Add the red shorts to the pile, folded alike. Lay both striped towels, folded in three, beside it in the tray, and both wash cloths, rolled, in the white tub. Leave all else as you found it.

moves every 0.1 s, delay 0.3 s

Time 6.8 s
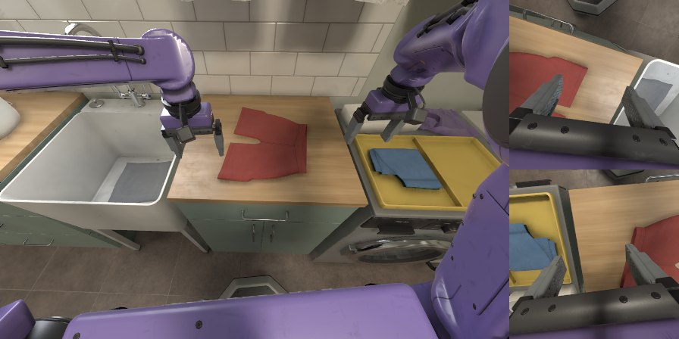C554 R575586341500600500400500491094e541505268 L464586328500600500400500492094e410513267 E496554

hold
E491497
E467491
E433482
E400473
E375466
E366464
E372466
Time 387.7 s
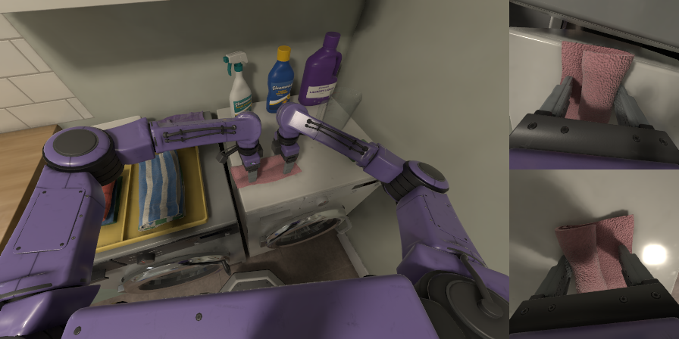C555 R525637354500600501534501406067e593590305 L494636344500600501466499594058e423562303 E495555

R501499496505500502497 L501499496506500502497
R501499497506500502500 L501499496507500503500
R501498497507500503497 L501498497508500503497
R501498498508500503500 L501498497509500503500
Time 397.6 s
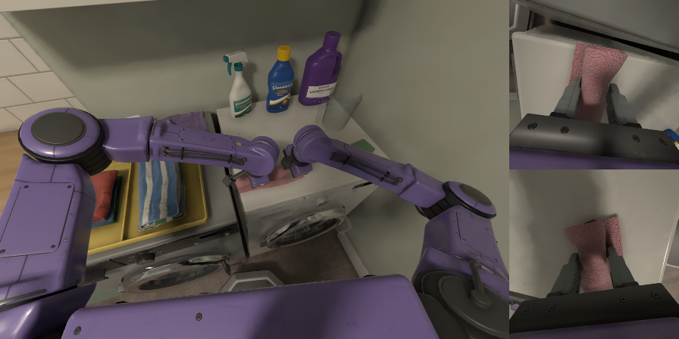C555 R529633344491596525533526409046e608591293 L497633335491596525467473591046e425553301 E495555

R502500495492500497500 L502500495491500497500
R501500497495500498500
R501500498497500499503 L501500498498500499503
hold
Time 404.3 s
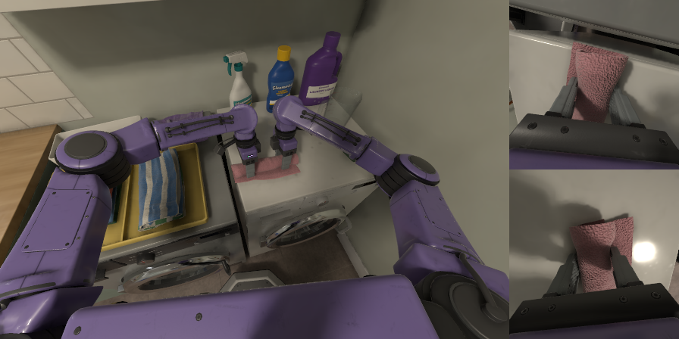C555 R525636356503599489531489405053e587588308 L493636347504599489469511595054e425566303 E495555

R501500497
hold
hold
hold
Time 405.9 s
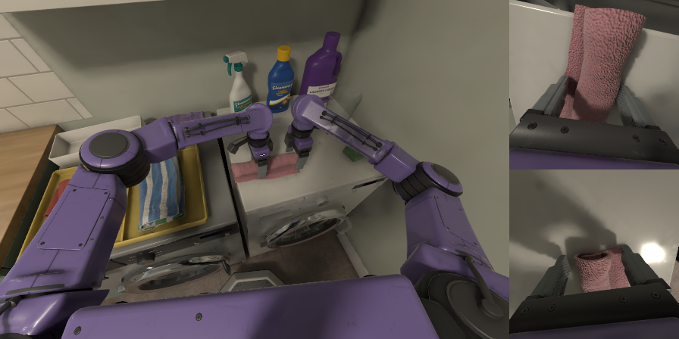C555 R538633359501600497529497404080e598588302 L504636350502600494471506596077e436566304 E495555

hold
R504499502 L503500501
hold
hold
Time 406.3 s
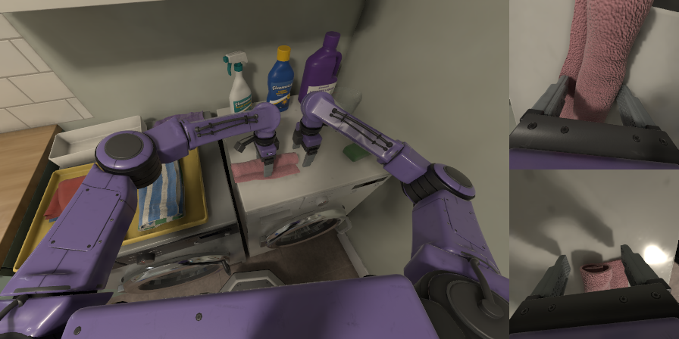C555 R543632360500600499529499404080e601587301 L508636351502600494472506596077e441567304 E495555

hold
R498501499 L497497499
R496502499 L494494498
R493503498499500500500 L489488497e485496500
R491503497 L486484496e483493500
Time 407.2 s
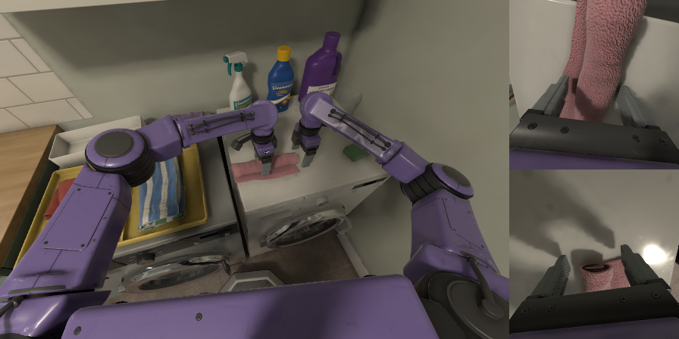C555 R540633359501600498528498404080e600587302 L503630350502600495472505596077e435564304 E495555

R479504494499500499500e487506506 L478472492
R477505494499500499500e486504507 L478471491
R477504494e485502508 L481470492
R477503494498500500500e485501508 L484470493
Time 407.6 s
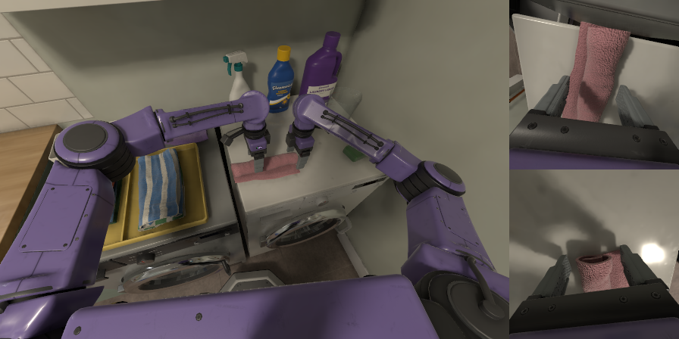C555 R534634358501600496529496404077e596588303 L496622347502600495472505596074e428558303 E495555

R477502494 L488469495
R477502493499500500497 L491469496499500500497
R477502493 L493469496e494486495
R476501492 L494469497e496487495
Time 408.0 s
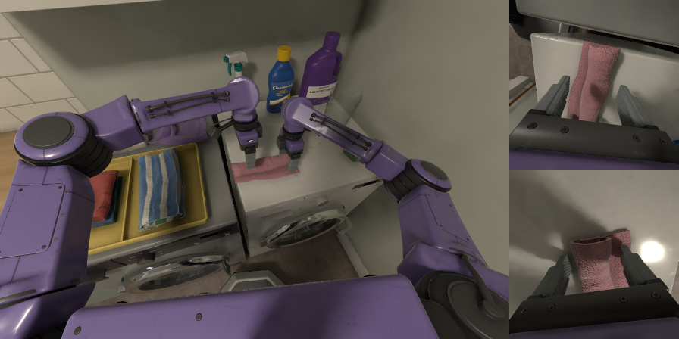C555 R528636356501600495528495404077e591589306 L492613345502600495472505596074e422553301 E495555

R477500493 L495470497499500500500
R480501494499500500497 L497470498
R485500496 L499472498
R490500498499500500493 L500474498499500500500
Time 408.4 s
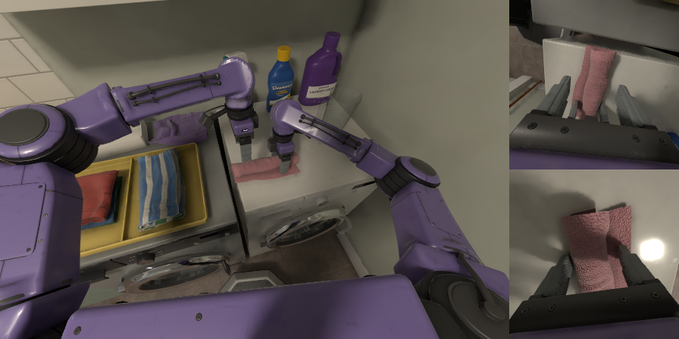C555 R519636353502600495528494404071e587589308 L489602344502600494472506596071e420548299 E495555

R494500501 L500477498
R497500502499500500493 L500478499
R499500503 L500479499e502492497
R499500503498500499492 L500480499e502494498
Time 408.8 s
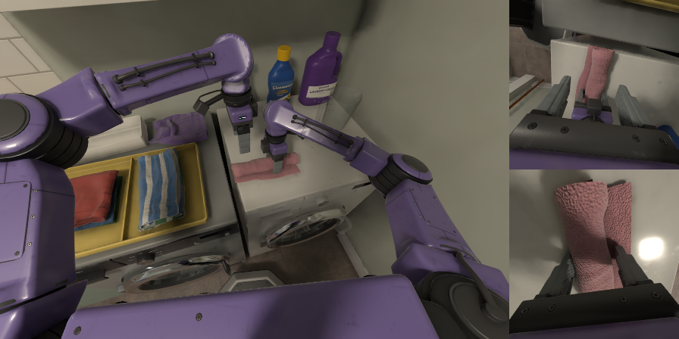C555 R516636353502600494528493404064e584588309 L489594344502600494472507596071e421543297 E495555

L500483499
R499500502498500499495 L500486499
R500500502498500500500 L500489500
R500500502498500500494 L500491500
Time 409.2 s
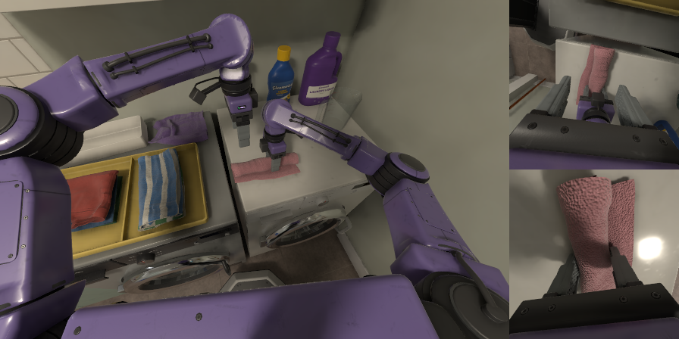C555 R515636354503600492528491404049e582588310 L489587343502600493472507596071e421540296 E495555

R500500502498500500500 L500493500
R500500501498500499494 L500494500
R499500501497500499500 L500495499
R499500500497500499497 L500496500
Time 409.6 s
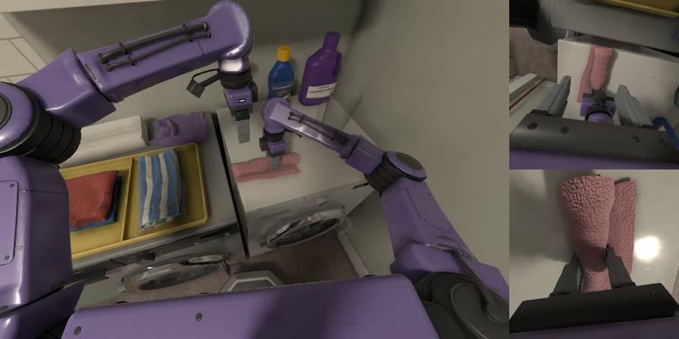C555 R515636354503599489528489405038e581587311 L489584343502600493472507596071e422539296 E495555

Re495502501 L500497500
R500500500
R500500500499500500500
hold
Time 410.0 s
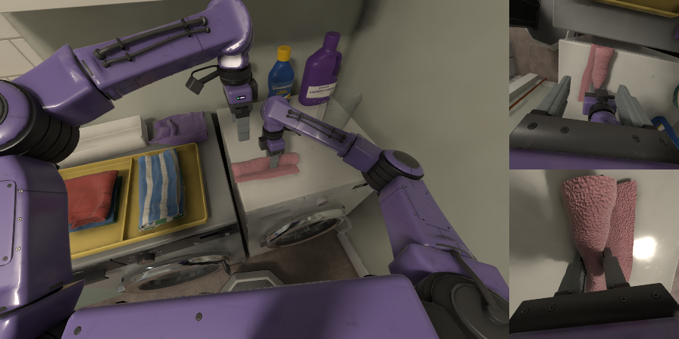C555 R515636355504599486528486405030e579587311 L489583343502600493472507596071e422538295 E495555

hold
hold
R500500500500500500497
hold
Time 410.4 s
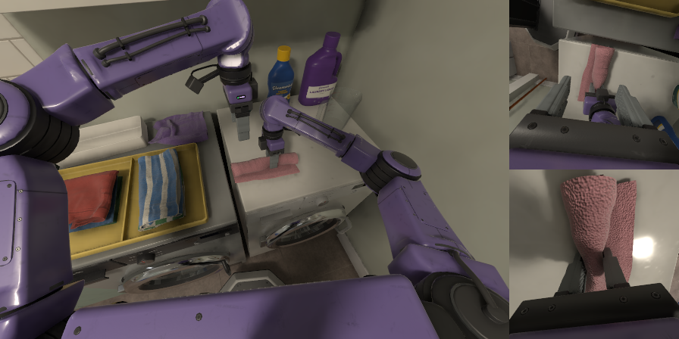C555 R515636355504599486528485405030e579588311 L489583343502600493472507596071e422538295 E495555

hold
R500500500500500500497
hold
hold
R500500500500500500497
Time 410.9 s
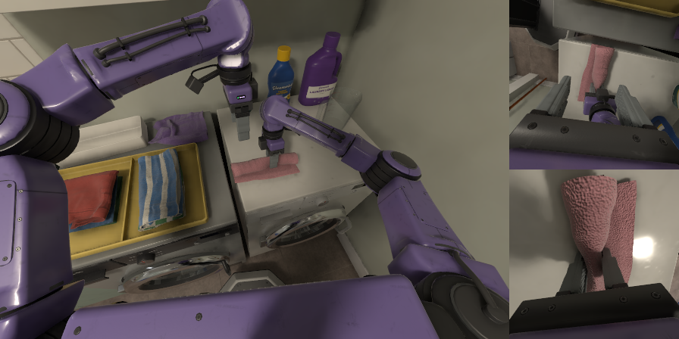C555 R515636355504599485528485405024e579588311 L489583343502600493472507596071e422538295 E495555

hold
hold
hold
R500500500500500500497
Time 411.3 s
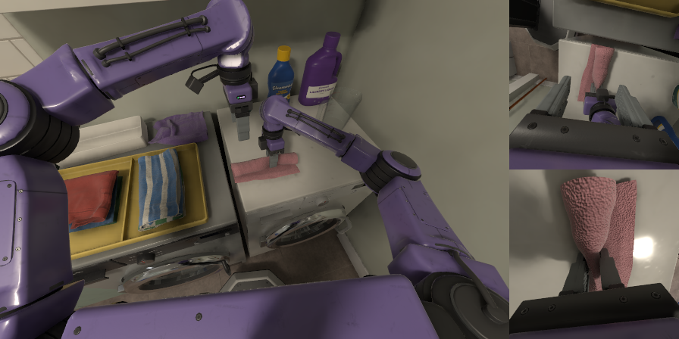C555 R515636355504599485528485405021e579588311 L489583343502600493472507596071e422538295 E495555

hold
R500500500500500500497
hold
R500500500500500500497
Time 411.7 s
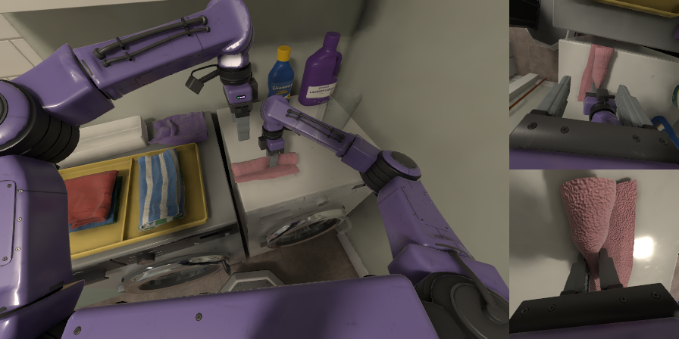C555 R515636355504599485528485405019e579588311 L489583343502600493472507596071e422538295 E495555

hold
hold
hold
R500500499500500500497
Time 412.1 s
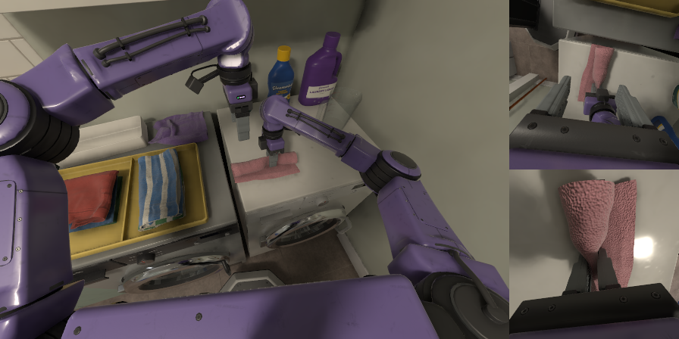C555 R515636355504599485528485405016e579588311 L489583343502600493472507596071e422538295 E495555

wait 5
R500497500501500500500
R500493500503500500500
R500488500504500501500
R500485500506500501500
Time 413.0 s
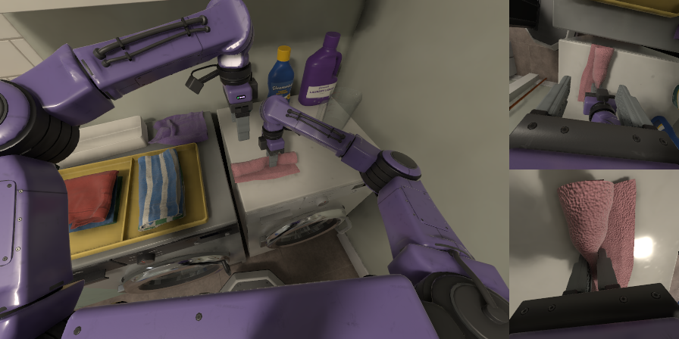C555 R515636355504599485528485405015e579587311 L489583343502600493472507596071e422538295 E495555

R500484500508500503500
R500484500511500503500
R500484500513500504500e517504493
R500485500514500504500
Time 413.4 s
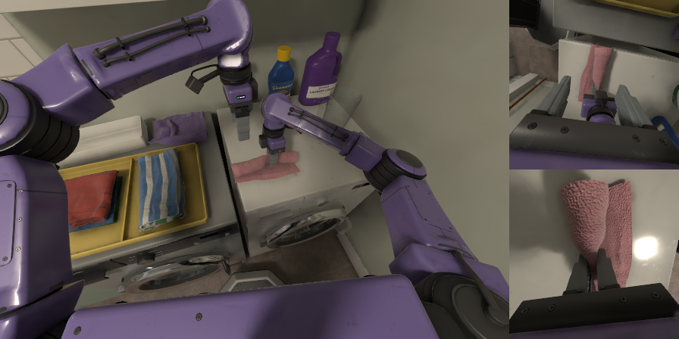C555 R515631355502600493528493404015e581586311 L489583343502600493472507596071e423538295 E495555

R500486499514500504500
R501487499514500504500
R500489498512500504500
R500492498510500503500
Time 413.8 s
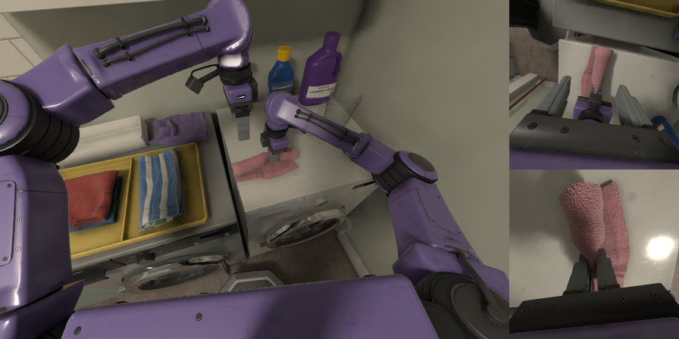C555 R515627355498600507528507404015e587586309 L489582343502600493472507596071e422538295 E495555

R500495499506500502500
R500498499503500501497
R500499500
hold
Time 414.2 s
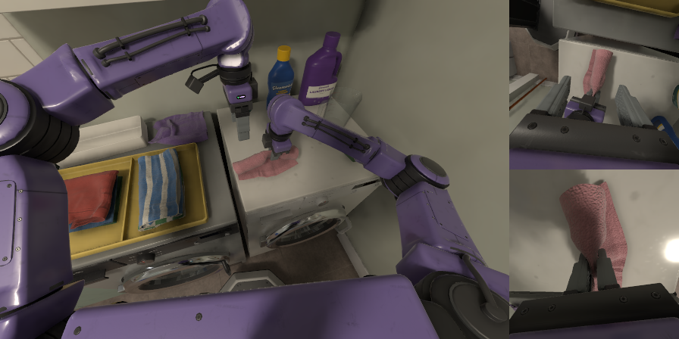C555 R515624354494598519528520406015e591587307 L489582343502600493472507596071e422538295 E495555

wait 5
R500498500503500501500
R500497500507500502500
R500495500512500503500e511507492
R500493500515500504500e515509489
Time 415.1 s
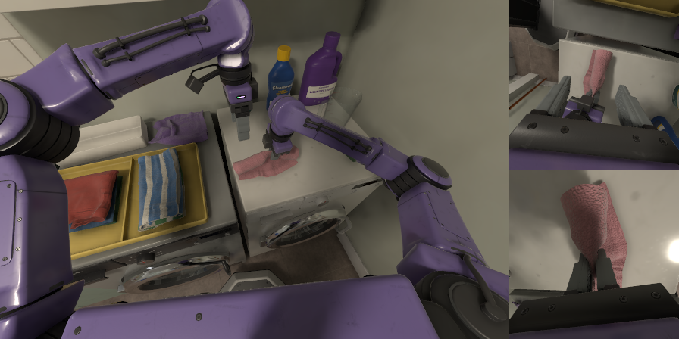C555 R515624354494598520528521406014e592587306 L489582343502600493472507596071e423538295 E495555

R500492500517500505500e515510488
R500491500518500506500e516509487
R500492500518500505500e515509487
R499492501518500505500
